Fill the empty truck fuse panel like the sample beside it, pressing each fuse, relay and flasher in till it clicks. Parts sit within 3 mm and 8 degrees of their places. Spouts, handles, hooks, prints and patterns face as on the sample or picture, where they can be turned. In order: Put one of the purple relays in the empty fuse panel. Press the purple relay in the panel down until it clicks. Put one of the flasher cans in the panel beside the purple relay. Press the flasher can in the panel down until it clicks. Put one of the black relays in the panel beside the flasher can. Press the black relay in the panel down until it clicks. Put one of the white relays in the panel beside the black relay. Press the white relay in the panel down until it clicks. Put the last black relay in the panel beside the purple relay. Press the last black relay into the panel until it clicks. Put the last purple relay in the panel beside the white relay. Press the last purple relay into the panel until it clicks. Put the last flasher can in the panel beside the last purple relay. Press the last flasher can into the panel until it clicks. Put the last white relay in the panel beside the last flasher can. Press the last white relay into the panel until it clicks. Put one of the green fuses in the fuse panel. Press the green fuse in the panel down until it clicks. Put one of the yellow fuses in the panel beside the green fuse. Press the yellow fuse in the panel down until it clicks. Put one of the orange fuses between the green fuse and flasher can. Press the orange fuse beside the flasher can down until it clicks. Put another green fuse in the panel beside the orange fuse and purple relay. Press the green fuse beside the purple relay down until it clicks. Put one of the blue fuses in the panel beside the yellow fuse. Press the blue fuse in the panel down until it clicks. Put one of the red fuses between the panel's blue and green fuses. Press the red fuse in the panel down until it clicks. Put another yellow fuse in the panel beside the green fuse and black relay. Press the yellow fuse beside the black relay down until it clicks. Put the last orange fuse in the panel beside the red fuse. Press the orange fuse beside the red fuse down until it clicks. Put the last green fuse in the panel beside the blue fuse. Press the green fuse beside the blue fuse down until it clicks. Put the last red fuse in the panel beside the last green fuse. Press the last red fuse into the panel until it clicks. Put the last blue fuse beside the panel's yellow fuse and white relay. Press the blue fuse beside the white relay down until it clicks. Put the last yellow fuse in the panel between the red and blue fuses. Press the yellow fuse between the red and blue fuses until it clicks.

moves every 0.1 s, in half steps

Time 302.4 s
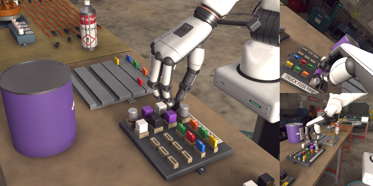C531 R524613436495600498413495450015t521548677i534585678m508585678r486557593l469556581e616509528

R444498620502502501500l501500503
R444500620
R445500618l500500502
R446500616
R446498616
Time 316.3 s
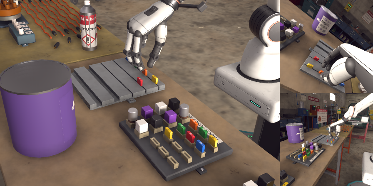C531 R509623499495600499411495455016t521548677i533585678m509585677r486557594l470556585e629510528

R502518501500502500500
R500518500500502500500t500504500i500496500m500498501
R500514500500502500500t500506500i500494500m500496501
R500506500t500506500i500494500m500495500
Rt500506500i500494500m500494500
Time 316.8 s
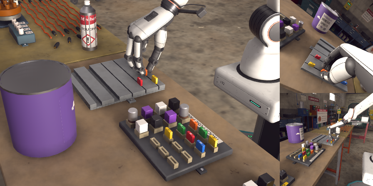C531 R509627499495600499410495456006t521553677i533580679m509581678r486557594l470556585e627510528

Rt500503500i500494500m500494500
Rt500506498i500496499m500498499l500500499
Rt502517493i498492496m500494496r499501496l500500497
Rt503528488i497488494m499490493r500500496l501500496
Rt503529488i497486494m499488493r500500496l501501496
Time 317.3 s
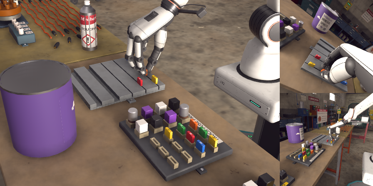C531 R509627499495600499410495456001t522555676i534577678m509579678r486557591l470556582e627510528

Rt503528489m499488494r500500496l501501496
R500498500t503524491i496486495m499489495r500500496l501501497
R502482501t502519494i497489496m499492497r500501496l500501497
R502462496r500501496l500501497
R506442476t502521493m500491496r499501496l500501497
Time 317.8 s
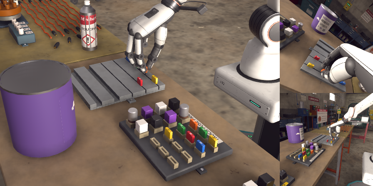C531 R509623498495600499410495456001t521555676i534578679m508579678r486558585l470558577e630510528

R511436449500498500500t502519493r499501496l500501497
R517450416500496500500t503522492i497487495m500490495l500501497
R520472389498496499500t503525490i496486494m499489494r500502498
R521490378498496499500t503528489i496485494m499488494r500502498
R525498375498496499500
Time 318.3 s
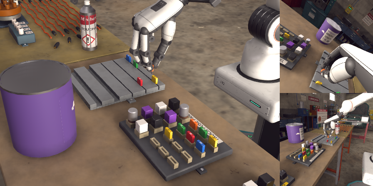C531 R513612475495600499411495454001t522556676i534578678m509579677r486560580l469559573e632511534

R525500375496494498500t503527489r499502499
R526500374496494498500
R525502375496494500500
R525502375496494500500
R526502374496494498500
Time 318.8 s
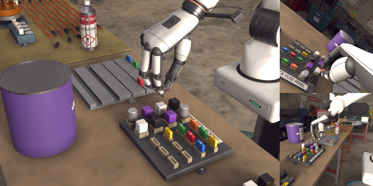C531 R520612442495600499414495450001t522556676i534578678m509579677r485561580l469559572e618509530

R525502375496496498500
R525506380496496500500
R523510388496496500500
R518522410496496498500
R514532435
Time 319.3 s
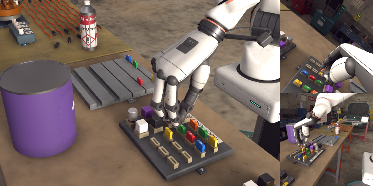C531 R525614413495600498415495447001t522556676i534578678m509579677r485561580l469559572e606510514

R506534467
R503530490497498501500
R501520503
Rt503521493i497487495m499491496r500500499
Rt503519493i497488495m499492496
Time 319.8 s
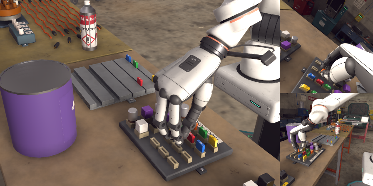C531 R527621406495600497416494446001t522556676i534578678m509579678r485561579l469559572e603511509

hold
hold
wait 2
R500496504
hold
hold
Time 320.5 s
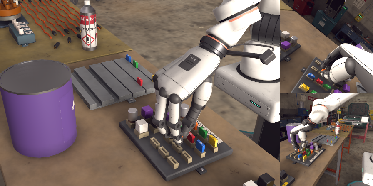C531 R527621406495600497416494446001t522556676i534578678m509579678r485561579l469559572e603511509

hold
R501502503
R499504502
R499506502
R501506503
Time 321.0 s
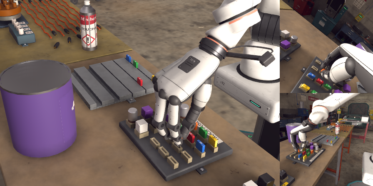C531 R527622406495600497416494446001t522556676i534578678m509579677r485561579l469559572e603511509

R501508503500502500500
R501508503t503520493i496487495
Rt504523491i496485494m499491496
R501504503t504526490i496484494m499489495
Rt504527489i497483493
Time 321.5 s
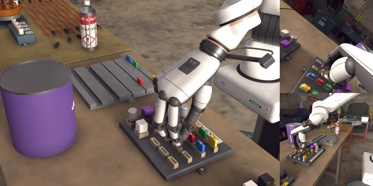C531 R527623406495600497415494447001t522556676i534578678m509578677r485561579l469559572e603512508

hold
Ri496483493
R501510503
R501516503t503520492i497487495m499491496
Rt501507498i500495499m500497499
R500508504501500498500t500499500i501500500m500501500
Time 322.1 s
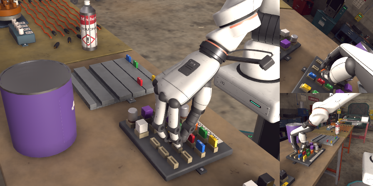C531 R527624406495600497416494447001t522555676i535578678m509578677r485561579l469559572e603512508

R502506505t500499500i500501500m500502500
R502504505t500499500i499502500m500502500
R501498503t500498500i499502500m500502500
R501492503t500496500i500506500m500504500r500499502l500499502
R501482503t500496500i499506499m500504500
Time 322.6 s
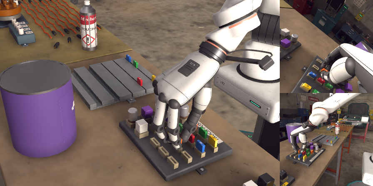C531 R527624406496600497415495447009t522552676i535582679m509582677r486561580l469559573e603512508

R503472504500504500500t500503500i499494499m500498500r500496514l501497512
R503470504502506501500i499494499
R505476503502508501500t500505500i500494500m500496501
R504486502t500504500i500495500m500496500
R501496503t500504500m500495500
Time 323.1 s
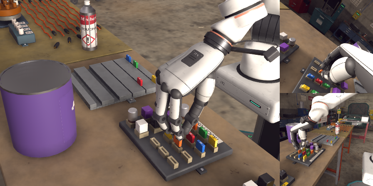C531 R528618407495600498413495451001t522556677i534577678m509579678r486557594l469556585e604511510

R499504502t500504500i500496500m500495500
R499510502t499500500i500499500m499500500
R499520502t500507498i499495499m499497499r500501499l501500499
R498530504t501517494i497491497m499493496r500500496l501500496
R500538504t503526490i496487495m500490496r500500496
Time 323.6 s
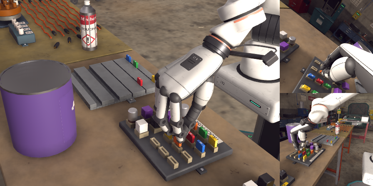C531 R527621407495600498413495451000t521560676i533572678m508572675r486557592l470556583e603511508

R500540504t503525490r500500496l501501496
R500540509t503526489i497488495r500500496l501501496
Rm499493498r500501496
Rr500501496l500501497
Rr500501496l500501497
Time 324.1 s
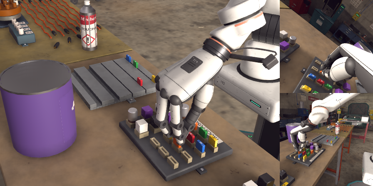C531 R527622406494600497414493450000t521561676i533571678m508570673r486557585l470557577e603512508

R500534509r500501496l500501497
R502518510
R503498511r500501498l500501498
R501482516t502516493i499496498m500498500r500500502l501500501
R495468527t501499498i500504499m501507501r500499506l501498506
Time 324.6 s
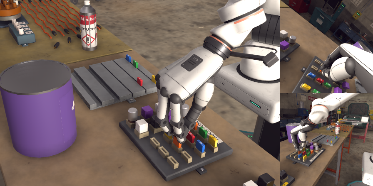C531 R527620407495600499413495451000t521562675i534573678m508571675r486558582l469559574e604511509

R486464561500502500500t500488501i500510501m501513503r500499511l502496507
R477472594t500487502i501511501m501512503l501498507
R472484618500502500500t500489502i500508501r499501505l500499505
R471492625500504500500i500504499r500500502l500500502
R469498631r500500501l500500502
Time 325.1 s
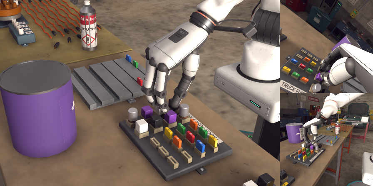C531 R521614432495600498412494452015t521548677i534584678m509585678r486557593l470555584e613509525

R470500629501504498500
R469500628503504499500
R469498628502504501500
R470498626502504501500
R469500624504504500500
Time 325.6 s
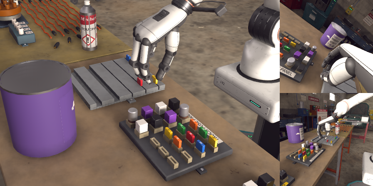C531 R513614466495600497411494455016t522548677i534585678m509585678r486557594l470555585e627510533

R468500625504504500500
R470500626503504499500
R470504626503504499500
R469508624
R473518608504502500500
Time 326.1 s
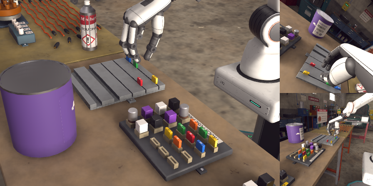C531 R505615499495600497409495458016t522548677i534585678m509585678r486557594l470555585e630510528

R478530588
R487536554503502499500
R491534525
R496522507
hold
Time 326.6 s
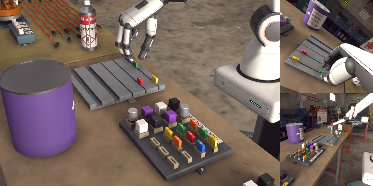C531 R502623512496600498409495459016t522548677i534585678m509585678r486557594l470555585e623509526

hold
hold
hold
R501500498
hold
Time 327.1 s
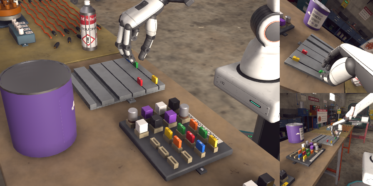C531 R502623512496600499409495459016t522548677i534585678m509585678r486557594l470555585e623509526

hold
R500500500
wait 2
R500506500
R500512500
R501516498500498500500
R501516498t500503500i500499501m500497500
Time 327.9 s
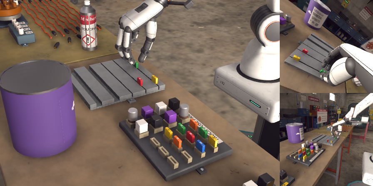C531 R502625512496600499409495459016t522548677i534585678m509585678r486557594l470555585e621509526

R500514500t500505500i500496501m500495500
Rt500505500i500495500m500495500
R500502500t500505500i500493500m500494500
Rt500504500i500494500m500494500
Rt499500500i500494500m500499500
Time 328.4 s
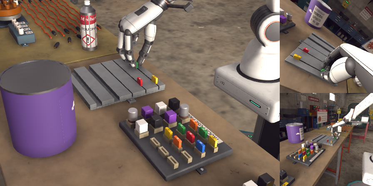C531 R501627512495600499409495458004t522553677i534579679m509578679r486557594l470555585e620509526

Rt500506498i499496498m499497498l500500499
R502502501t501517494i498493497m499492496r500500497l500501497
Rt503527490i497490495m499488494r500500496l501500496
Rt502520493i498491496m499490495r500500496l501501496
R502496501r500500496l501501496
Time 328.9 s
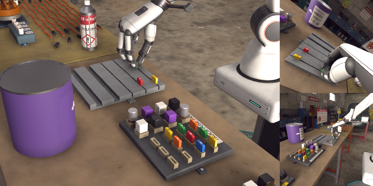C531 R502627512495600499409495458001t521555676i534578678m509578678r486557590l470556581e620509526

R502482501r500500496l501501496
R502464496r500501496l500501497
R507440479499498502500t503522492i497489496m500488494r500501496l500501497
R514428453t503519493i497490496m500490495r499501496l500501497
R521440421500498500500t503520492r499501496l500501497
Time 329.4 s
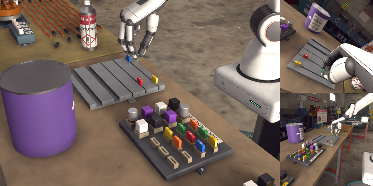C531 R503616507494600498410494457001t522555676i534578678m509577678r486558583l470558575e628510526

R527464397501496498500t502523491i497488495m499489494l500501497
R529484384t503525490i497486495m499488494r500502498l500501498
R530494378498496499500t503526490i497485494
R531500376496496500500m499488494r500502499
R533500377496496500500
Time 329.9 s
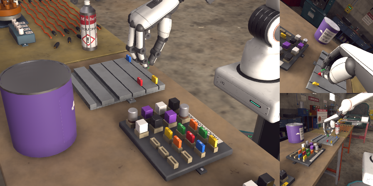C531 R511611476495600499411495455000t522556676i534578678m509577677r486560580l469559572e631511533

R531500381496494498500
R533500377496494498500
R532502379496496500500
R533500377496496500500
R532500379496494498500
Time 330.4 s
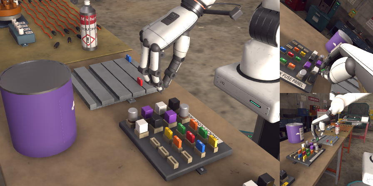C531 R519611444495600499413495451000t522556676i534578678m509577677r486561580l469559572e619509531

R532502383496494498500
R532502383
R530502383496496498500
R529506384
R529516393498496499500
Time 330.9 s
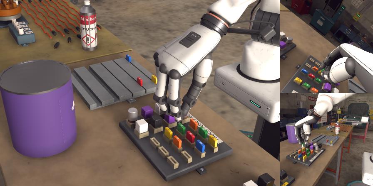C531 R528611411495600498415495448000t522556676i534578678m509577677r486561580l469559572e607510516

R522528419
R515538447496498500500
R505540473
R500532496
R500516504
